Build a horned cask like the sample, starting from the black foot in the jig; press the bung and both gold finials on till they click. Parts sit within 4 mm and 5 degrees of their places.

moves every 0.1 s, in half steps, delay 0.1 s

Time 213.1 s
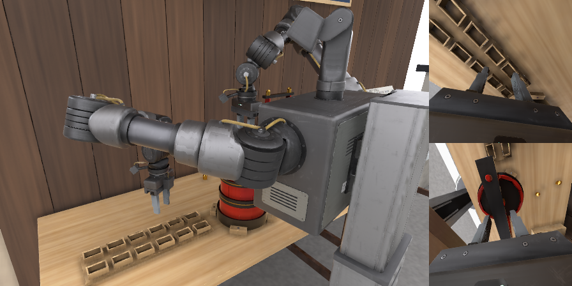C520 R528580470500600500446500584042e574487509 L456636443500600500537500593050e431543394

R500498500
R500478500
R497456505
R489446525
R478456549
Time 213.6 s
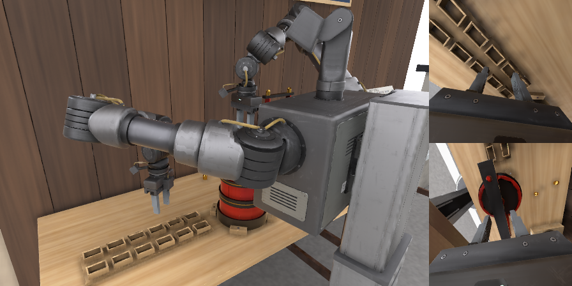C520 R528574470500600500446500584042e577485508 L456636443500600500537500593050e431543394

R466506572
R458560580e474538529
R454594586e458554539
R454600586e456560539
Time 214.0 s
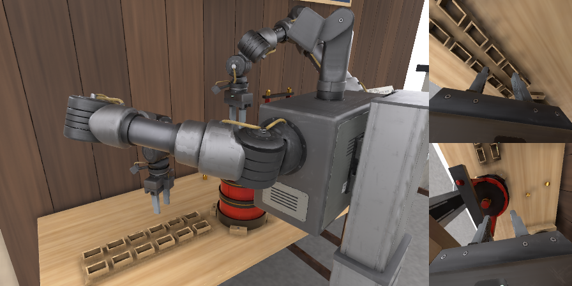C520 R521577484500600500446500584042e577487511 L456636443500600500537500593050e431543394

R458600585e456564541
R460600584501498502500e457568537
R458600585
R456600585
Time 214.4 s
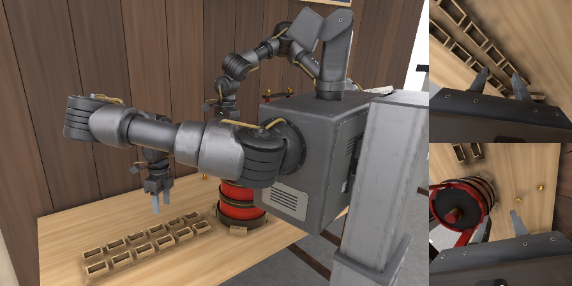C520 R513596500500600500446500584042e568499518 L456636443500600500537500593050e431543394

R456600585
R455600583
R457600583e459594523
R458600585e462606525
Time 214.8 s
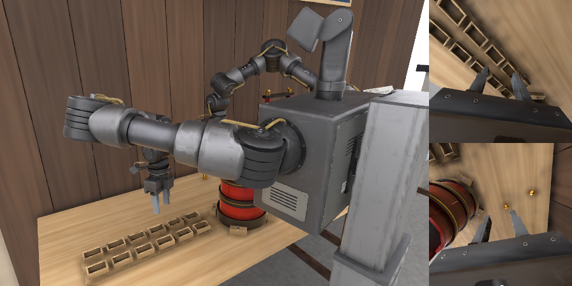C520 R504615517500600500446501584042e561514524 L456636443500600500537500593050e431543394

R456600585e462612518
R456600585e460612506
R458596580e458614494
R460588573e456610480
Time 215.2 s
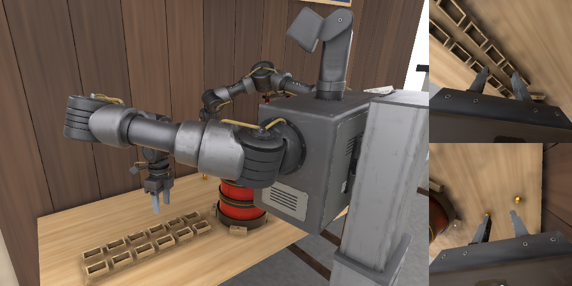C520 R495634534500600499446501584042e553535527 L456636444500600500537500593050e431543394

R468570558e461594475
R477552541e468572472
R488528521e482542483
R496514508e493518492
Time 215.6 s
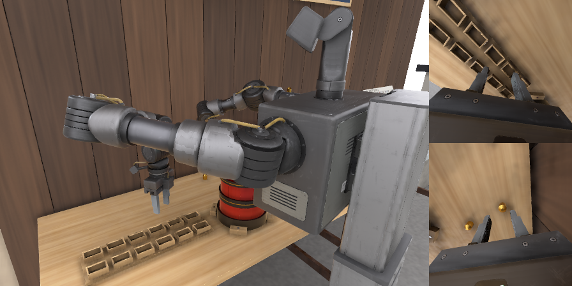C520 R490646544500600499446501584042e545553523 L456636443500600500537500593050e431543394

Re500502500
hold
hold
hold
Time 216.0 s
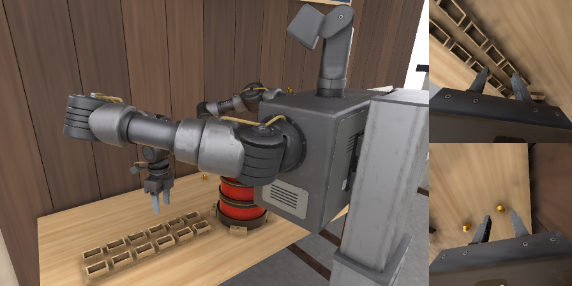C520 R490647545500600500446500584042e544555522 L456636443500600500537500593050e431543394

hold
R500516500500498500500
R498532501
R497548499
R497552499
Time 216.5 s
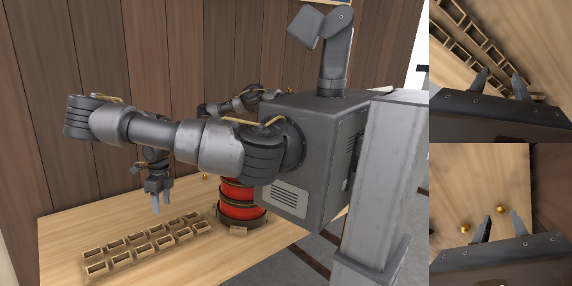C520 R490649545500600500445500584042e544557521 L456636443500600500537500593050e431543394

R500548500
R501536502
R500522500
R500510500
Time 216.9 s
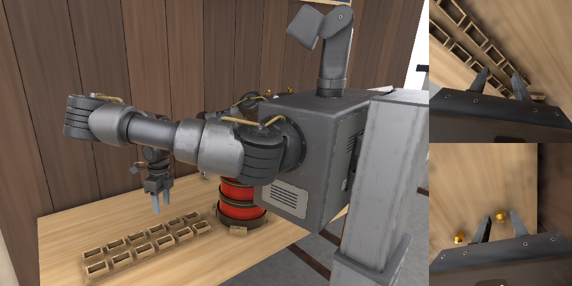C520 R489658545500600500445500584042e542565518 L456636443500600500537500593050e431543394

hold
hold
R500502500499500498460
R500502500499500498460
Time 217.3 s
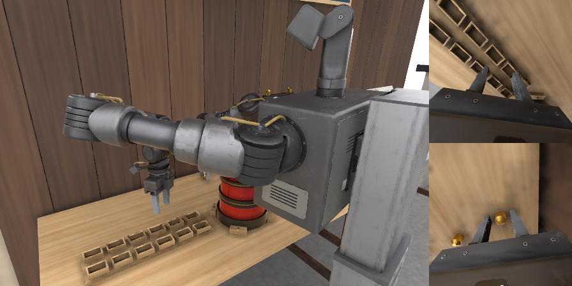C520 R489659545500600500445500584042e542566518 L456636443500600500537500593050e431543394

R500502500500500500460
R500500500500500500465
hold
hold
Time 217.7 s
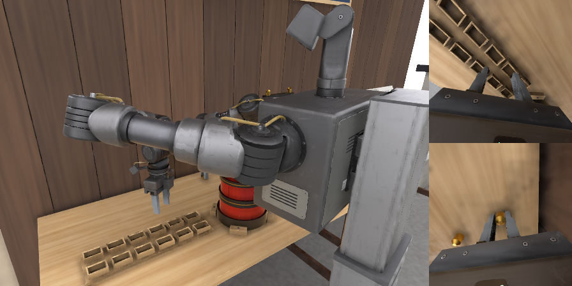C520 R489659545500600500445500584021e541566517 L456636443500600500537500593050e431543394

hold
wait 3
R500478500
R501452497
R506418494
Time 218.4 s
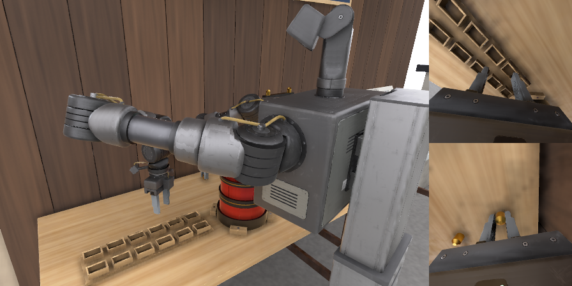C520 R489658545501600500445501584021e541565517 L456636443500600500537500593050e431543394

R514398485
R527386473
R539388458500500500500
R551396444
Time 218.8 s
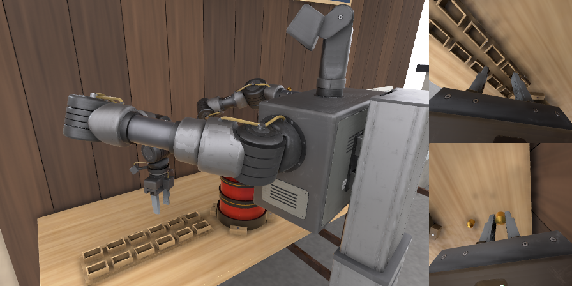C520 R491640542500600500445500584021e547549525 L456636443500600500537500593050e431543394

R559404435
R564410429e563422528
R566414429e559414515
R567414428e557416507
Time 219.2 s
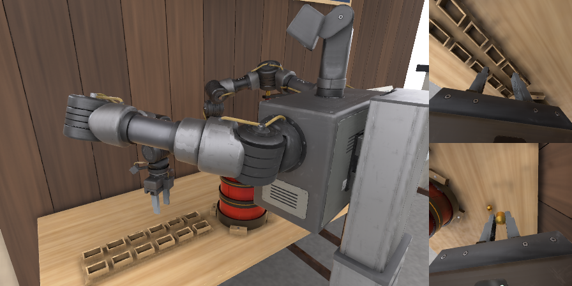C520 R502620530499600501445499583021e561532533 L456636443500600500537500593050e431543394

R569412426e555408495
R567414426e551414488
R567416426
R567416426
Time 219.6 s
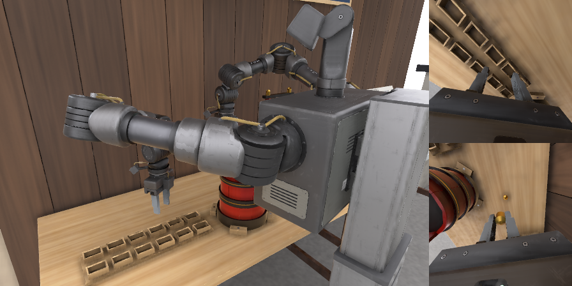C520 R515603517499600501445499583021e572514533 L456636443500600500537500593050e431543394

R567414428e553424477
R567414428e556416465
R567414426e557420463
R566414424e557434467
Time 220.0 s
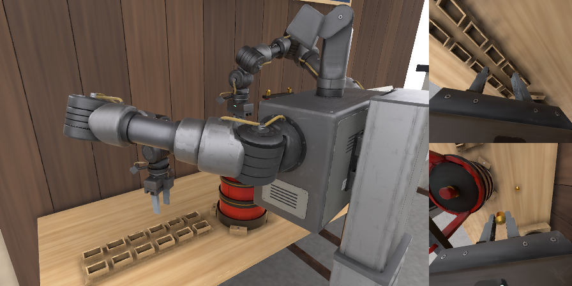C520 R528586503499600501445499583021e582500529 L456636444500600500537500593050e431543394

R565416427e557440467
R564420431
R558428438
R544454453
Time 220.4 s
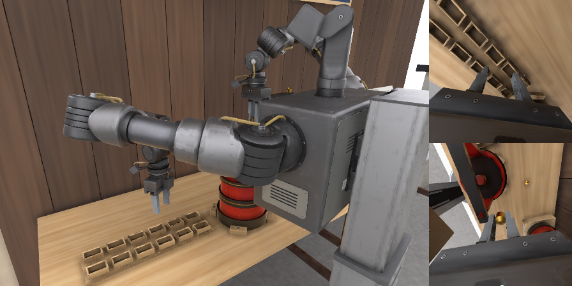C520 R541569489499600501445499584021e594487523 L456636443500600500537500593050e431543394

R526484471
R512502486
hold
hold
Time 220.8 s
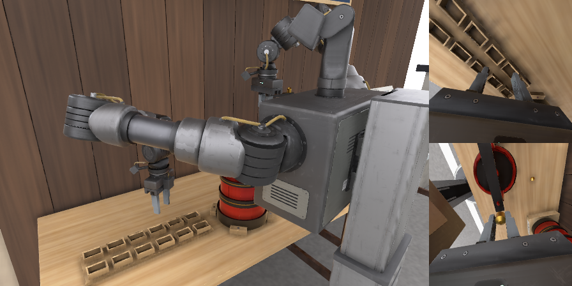C520 R547564482500600500445500584021e599484520 L456636443500600500537500593050e431543394

hold
hold
hold
hold
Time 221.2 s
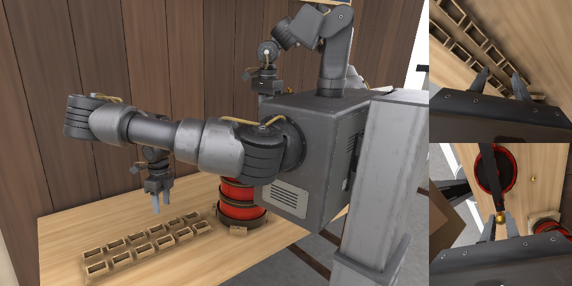C520 R547564482500600500445500584021e599484520 L456636443500600500537500593050e431543394

R492512494e492510494
R486522488
R483526486
R486524490
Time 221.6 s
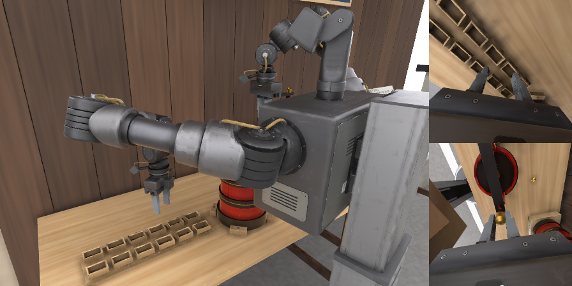C520 R545566481500600500445500584021e597486520 L456636443500600500537500593050e431544394

R494524494
R497524499
R500522500
R500520500
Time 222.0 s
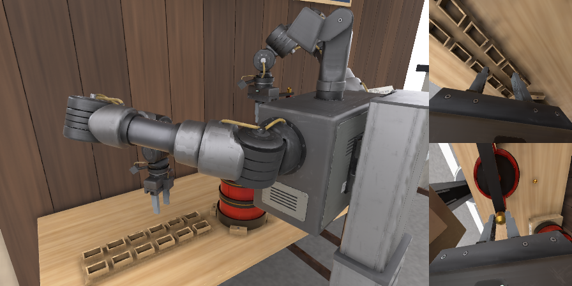C520 R544571480500600500445500584021e593487520 L456636443500600500537500593050e431543394

R499520498
R500520500
R500514500
hold
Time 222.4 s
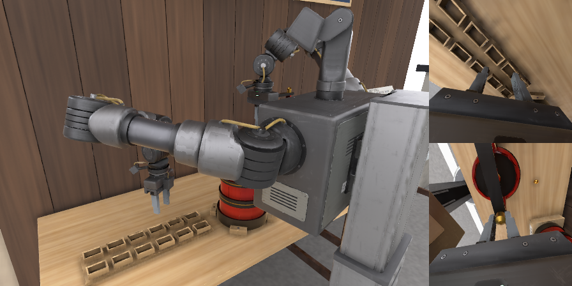C520 R544574480500600500445500584021e590489521 L456636443500600500537500593050e431543394

hold
hold
R502502499500500500511
hold
hold
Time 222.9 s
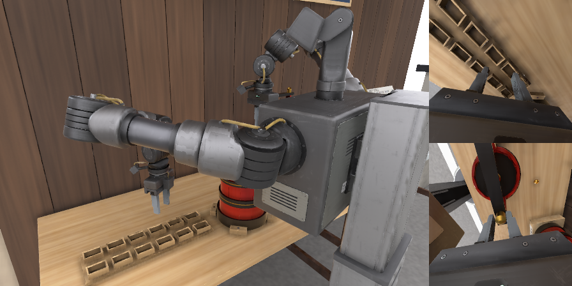C520 R544575480500600500445500584031e590489522 L456636443500600500537500593050e431543394

hold
R500494500
R500482500
R503472501
R503468501
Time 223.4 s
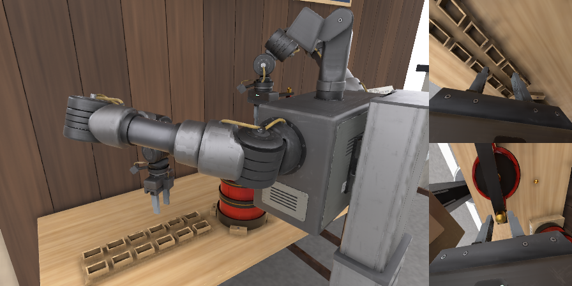C520 R544573480500600500445500584032e591489521 L456636443500600500537500593050e431543394

R503476501
hold
hold
R500502500
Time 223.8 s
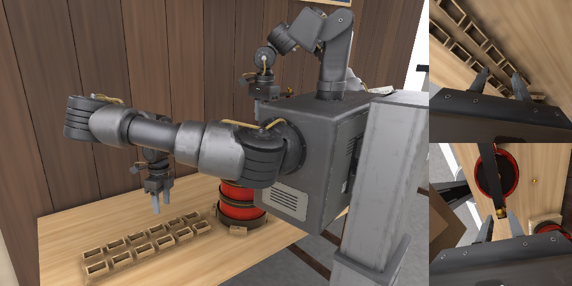C520 R544568480500600500445500584032e594487520 L456636443500600500537500593050e431543394

R500502500500500500468
hold
hold
hold
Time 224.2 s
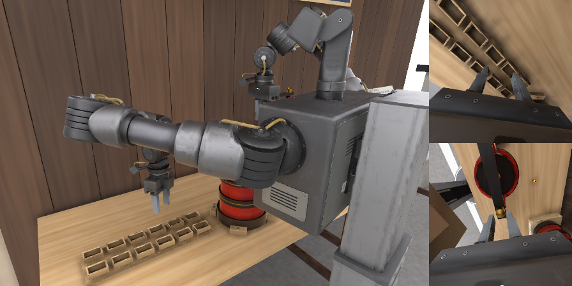C520 R544568480500600500445500584018e594487520 L456636443500600500537500593050e431543394

hold
hold
R502504499
R502512499
R500518500
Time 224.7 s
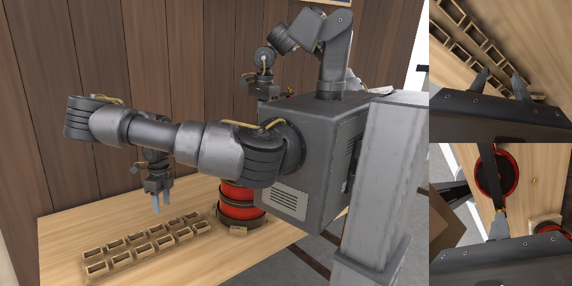C520 R544568480500600500445500584000e594487520 L456636443500600500537500593050e431543394

R498520501
R498520501
R501522502
R501528504e492508502
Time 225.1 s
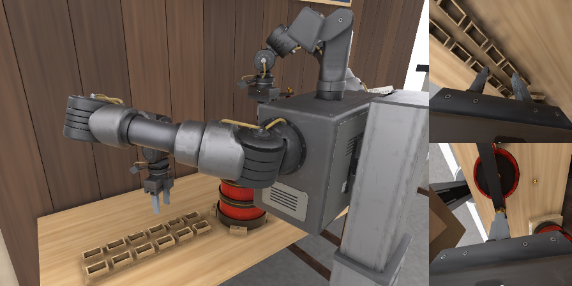C520 R544570480500600500445500584000e592488521 L456636443500600500537500593050e431543394

R499532504
R500534506
R500536506
hold
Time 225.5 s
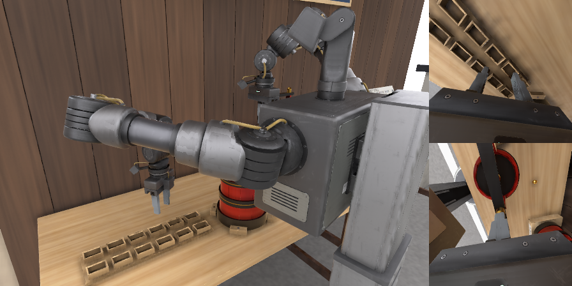C520 R544571480499600500445499584000e593488521 L456636443500600500537500593050e431544394

R502536506
hold
R502532506
R501512504
R501484504
R496448508
R488422514500500500540
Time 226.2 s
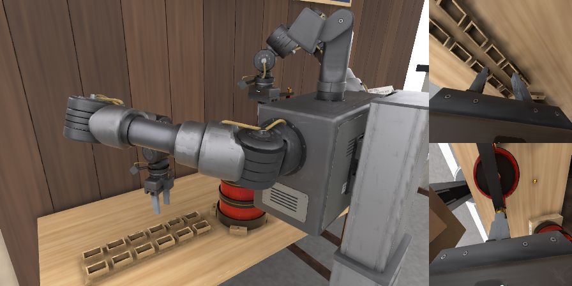C520 R544570480500600500445500584000e593487520 L456636443500600500537500593050e431544394

R472464538500500500540
R454528565500500500540e476518516
R443580585500500500536
R441594590
